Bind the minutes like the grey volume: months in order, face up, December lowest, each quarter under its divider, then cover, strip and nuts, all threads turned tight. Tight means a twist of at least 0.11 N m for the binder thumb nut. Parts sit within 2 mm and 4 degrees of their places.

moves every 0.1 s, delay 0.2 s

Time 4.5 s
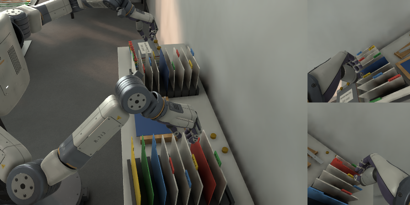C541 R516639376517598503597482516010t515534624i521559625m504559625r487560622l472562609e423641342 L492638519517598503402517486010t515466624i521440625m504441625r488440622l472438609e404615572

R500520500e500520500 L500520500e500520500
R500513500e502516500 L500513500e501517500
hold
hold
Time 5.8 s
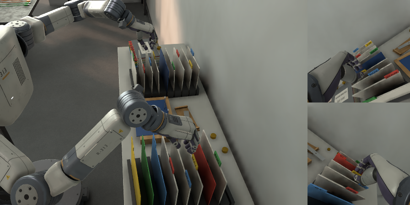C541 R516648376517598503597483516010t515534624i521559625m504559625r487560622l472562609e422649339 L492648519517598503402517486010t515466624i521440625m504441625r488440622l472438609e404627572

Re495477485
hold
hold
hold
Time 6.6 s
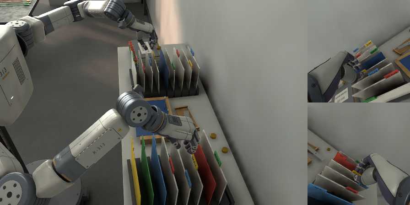C541 R516649376517598503597482516010t515534624i521559625m504559625r487560622l472562609e420640331 L492648519517598503402517486010t515466624i521440625m504441625r488440622l472438609e404627572

R499526501
R499524500
R500519500
R500515500
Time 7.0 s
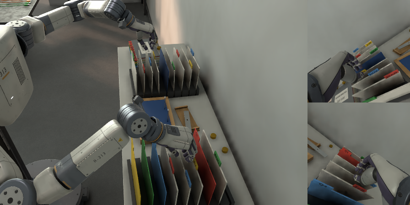C541 R516660377517598503597483516010t515534624i521559625m504559625r487560622l472562609e417645331 L492648519517598503402517486010t515466624i521440625m504441625r488440622l472438609e404627572

R500509500
hold
hold
Rt500505500i500496501m500495500r500494500l500495500
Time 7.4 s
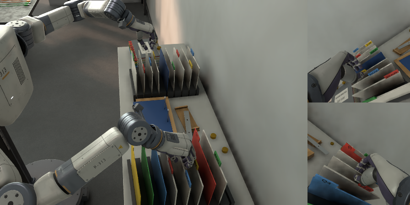C541 R516667377517598503597482516010t515534624i521559625m504559625r487560622l472562609e416648330 L492648519517598503402517486010t515466624i521440625m504441625r488440622l472438609e404627572

hold
Rt500505500i500495500m500494500r500494500l500495500
Rt500505500i500494500m500495500r500495499l500494500
Rt501514495i499492497m500496498r500494499l500494500
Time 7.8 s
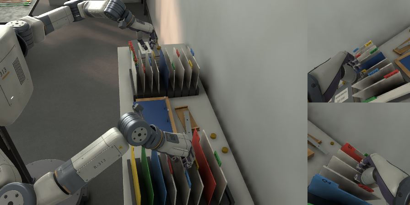C541 R516667377517598503597482516003t515537625i521556626m504555626r487556622l472558609e416648330 L492648519517598503402517486010t515466624i521440625m504441625r488440622l472438609e404627572

Rt503529486i499485493m501493496r501495498
Rt506540477i498480489m501491494r501494497
Rt506538478r501493497
Ri497479490m500488494r501493497l500498500
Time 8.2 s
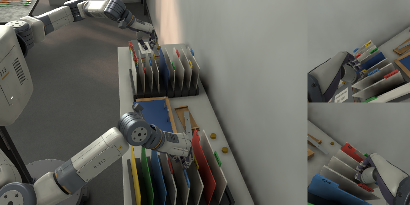C541 R516667377517598503597482516000t515539625i521553626m504553626r487553622l472552609e416648330 L492648519517598503402517486010t515466624i521440625m504441625r488440622l472438609e404627572

Rt505537479
hold
Ri497479489m502489494l501497499
R500495500
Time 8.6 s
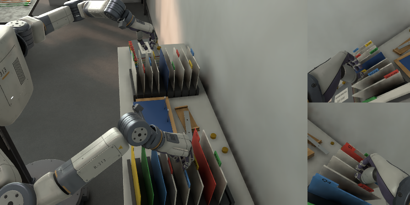C541 R516667377517598503597483516000t515540624i522552626m502553625r487553622l472551610e416648330 L492648519517598503402517486010t515466624i521440625m504441625r488440622l472438609e404627572

R500486500e502490498
R499473501e504486499
R497462503500500498500e506483500
R493455511500498495500
R487454519500496491500
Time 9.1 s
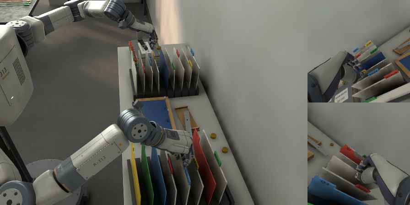C541 R516662377517598503597483516000t515540624i521552625m504553625r487553622l472551610e417645330 L493648519517598503402517486010t515466624i521440625m504441625r488440622l472438609e404627572

R481457526500494488500
R479458529500493486500
R478460532500493485500i498477489r500497499
R479461534500493485500
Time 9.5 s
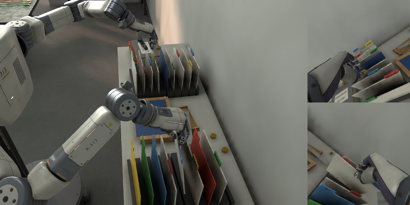C541 R512644384528596504594472522000t516540624i521554626m504552625r488550621l473548609e418640329 L492648519517598503402517486010t515466624i521440625m504441625r488440622l472438609e404627572

R479469537501494484500
R480482540502496482500
R482496542502498481500
R484505544502499480500
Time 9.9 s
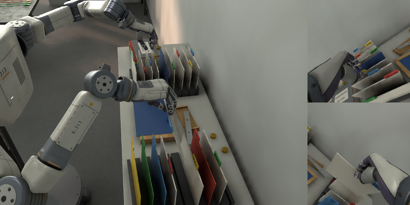C541 R504628397547588507583453530000t516541624i521554626m504552625r487550621l473548609e418639329 L492648519517598503402517486010t515466624i521440625m504441625r488440622l472438609e404627572

R485511544503500480500e504530519
R485514544504501481500t503536479i498476487r501497499
R485517543503501481500
R485519542503501480500
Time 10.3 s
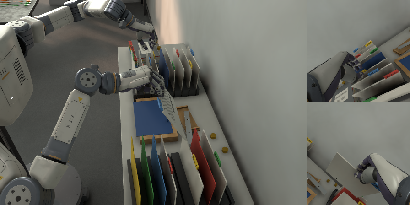C541 R499628415569572510567432530000t516541624i521554626m504552625r487550621l473548609e420649335 L492648519517598503402517486010t515466624i521440625m504441625r488440622l472438609e404627572

R484523540503501480500
R482527539503501480500e486546531
R480531536503501481500e480545529
R479534532503501481500e476542526
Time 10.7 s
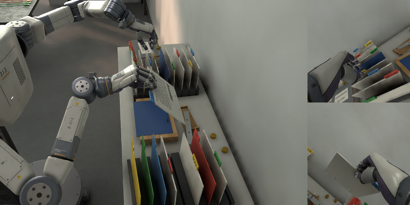C541 R494635432585551511547416526000t516541624i521555626m504552625r488550621l473548609e419666347 L492648519517598503402517486010t515466624i521440625m504441625r488440622l472438609e404627572

R478539529503501482500e473539524
R479539527502501483500t502536480e475532521
R481536523502501485500e480524518
R485527517501501488500
